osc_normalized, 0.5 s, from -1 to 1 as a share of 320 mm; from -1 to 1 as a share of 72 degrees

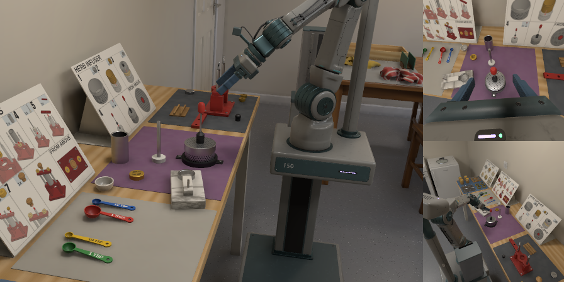R 303 -298 251, 13 -68 -72, -98 -18 0, 86. Base. Camera 1668 -102 651, -91 -14 -39, -17 98 4

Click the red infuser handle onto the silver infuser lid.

[-0.013, 0.065, 0.093, 0.004, -0.004, 0.000, -0.64, 0.000, 0.000, 0.000]
